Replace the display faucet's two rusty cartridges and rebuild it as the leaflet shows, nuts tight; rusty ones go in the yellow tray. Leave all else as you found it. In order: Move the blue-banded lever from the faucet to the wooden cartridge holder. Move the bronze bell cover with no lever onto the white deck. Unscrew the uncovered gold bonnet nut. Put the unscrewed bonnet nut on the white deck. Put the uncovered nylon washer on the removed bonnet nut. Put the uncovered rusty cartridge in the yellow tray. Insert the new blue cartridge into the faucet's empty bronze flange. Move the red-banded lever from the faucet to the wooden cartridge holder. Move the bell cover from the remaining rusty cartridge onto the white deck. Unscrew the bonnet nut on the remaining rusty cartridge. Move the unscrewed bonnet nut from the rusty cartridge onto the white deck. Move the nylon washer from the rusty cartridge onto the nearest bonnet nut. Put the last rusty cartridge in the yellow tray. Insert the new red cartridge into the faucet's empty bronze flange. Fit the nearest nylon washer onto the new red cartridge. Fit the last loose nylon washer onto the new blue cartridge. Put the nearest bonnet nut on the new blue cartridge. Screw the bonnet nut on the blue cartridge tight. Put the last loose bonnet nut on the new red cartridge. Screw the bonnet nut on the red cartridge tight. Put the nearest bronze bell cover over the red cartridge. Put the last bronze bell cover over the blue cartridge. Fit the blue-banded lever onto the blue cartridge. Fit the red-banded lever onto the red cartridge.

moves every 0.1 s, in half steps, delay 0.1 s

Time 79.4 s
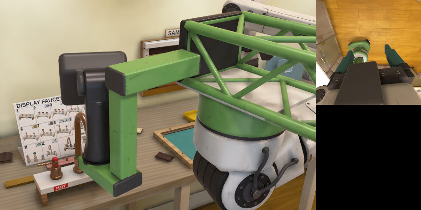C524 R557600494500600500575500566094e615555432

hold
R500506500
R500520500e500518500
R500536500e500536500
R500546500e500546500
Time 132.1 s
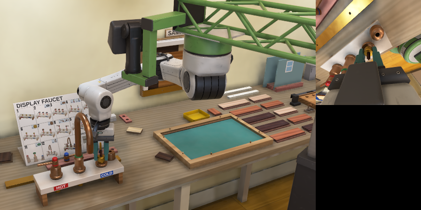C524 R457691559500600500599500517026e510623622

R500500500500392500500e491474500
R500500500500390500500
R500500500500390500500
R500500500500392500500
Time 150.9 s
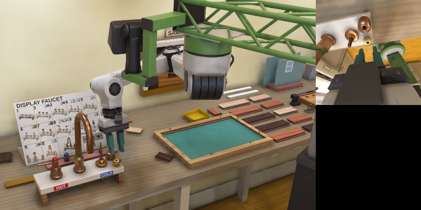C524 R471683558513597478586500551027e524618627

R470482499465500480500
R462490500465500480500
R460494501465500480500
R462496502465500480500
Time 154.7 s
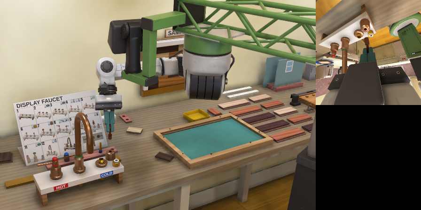C524 R466670572509584446599500517005e539622627

R542502568524528500500
R543502568525528498500
R544502567525530498500
R544500567525530498500
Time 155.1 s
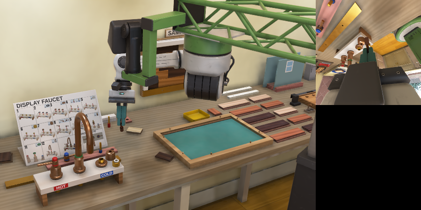C524 R474670586499592461600500496005e556615627

R546500567524530496500
R545500569525530494500
R545500569525530494500
R546500567523530493500
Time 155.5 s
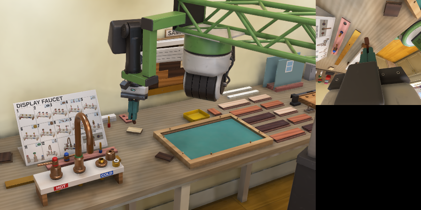C524 R484671600494598479596500473005e569607625

R549500566522530490500
R549500566523528488500
R549500566523528488500
R549498566521530488500
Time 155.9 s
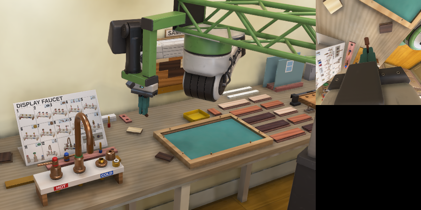C524 R494671615498600496588500453005e577599622

R551498567520530485500
R551498565518530484500
R551498565519530482500
R553498566519530482500
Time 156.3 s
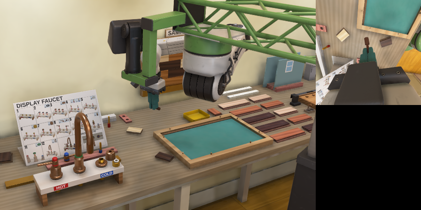C524 R505671629509599510576500435005e580593620

R553500566517530482500
R559502573515530481500
R563504579515528483500
R567506584512524483500
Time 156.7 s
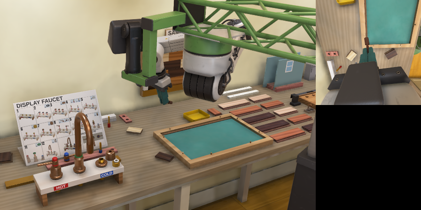C524 R516671643525595519560500420005e579588620

R571510585510522483500
R570516587508518486500
R570520587507514490500
R568524586
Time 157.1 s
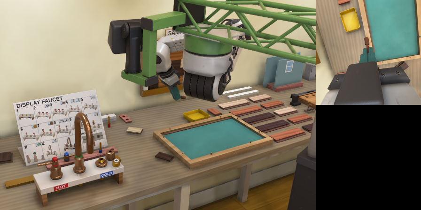C524 R531673661539590520546500411005e578589620

R566528585502502496500
R565534585
R559542582
R553558573
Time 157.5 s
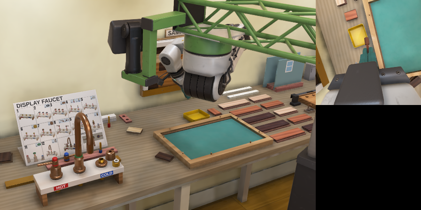C524 R545679680543588519542500409005e579594621

R543570559
R527572537
R511560518
R502534505
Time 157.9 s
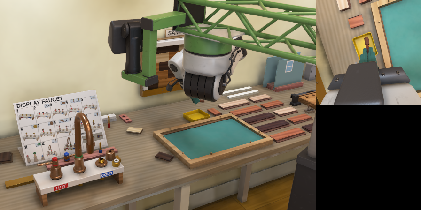C524 R555693692543588519542499409005e576605622

R500512500
hold
hold
hold
R502526501
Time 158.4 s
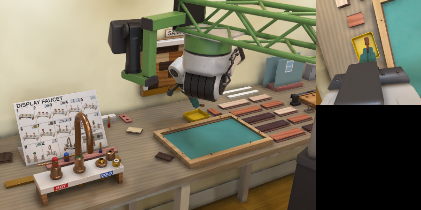C524 R555697693543588520543500410005e575608623

R505552503e490544502
R505566503
R503560503
R502546501
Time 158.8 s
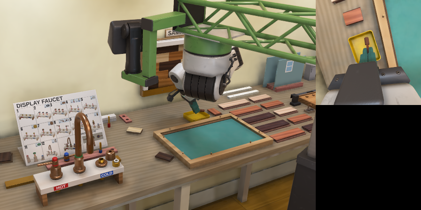C524 R556706693543588520542500409005e573615623

R500530500
R500514500
hold
hold
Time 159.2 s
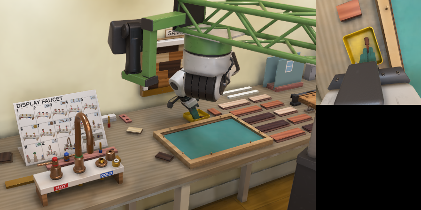C524 R556713694543588520543500410005e571620623

R501500498500502500511
hold
hold
R500498500
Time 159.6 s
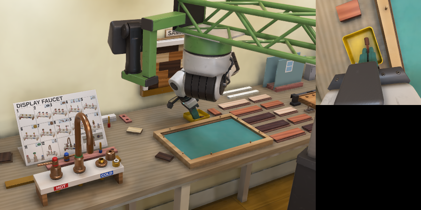C524 R556713694543588520542500409012e571620623

hold
hold
hold
hold
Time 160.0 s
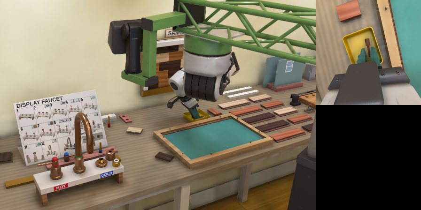C524 R556713694543588520542500409016e571620623

hold
hold
hold
hold
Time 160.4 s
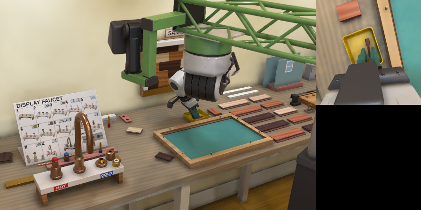C524 R556713694543588520542500409016e571620623

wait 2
R500492500
R500482500
R500470500
R498460499499498502510
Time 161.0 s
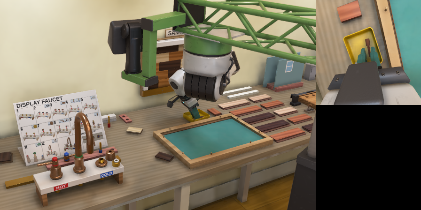C524 R556712694543588520542500409016e572619623

R495438497498486504500
R488420492497476507500
R473416481496468509500
R459426470494464508500
